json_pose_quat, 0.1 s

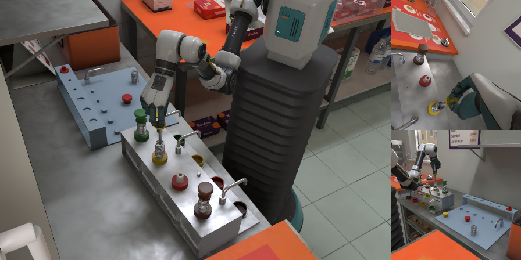R 576 -169 1080, 1 -1 -100, 98 22 1, 4, tips 15 35 124, 24 53 125, 7 56 125, -10 43 56, -22 42 51. Base. Camera 1294 336 1834, -66 -35 -67, -53 85 7
{"arm": {"position": [0.576, -0.169, 1.080], "rotation": [0.006, 0.625, 0.780, 0.000], "gripper": 0.004, "thumb": [0.015, 0.035, 0.124], "index": [0.024, 0.053, 0.125], "middle": [0.007, 0.056, 0.125], "ring": [-0.010, 0.043, 0.056], "little": [-0.022, 0.042, 0.051]}, "base": [0.000, 0.000, 0.000]}

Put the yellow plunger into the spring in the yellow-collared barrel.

{"arm": {"position": [0.576, -0.169, 1.064], "gripper": 0.000, "thumb": [0.014, 0.048, 0.120], "index": [0.023, 0.048, 0.123], "middle": [0.006, 0.048, 0.121], "little": [-0.021, 0.042, 0.051]}}
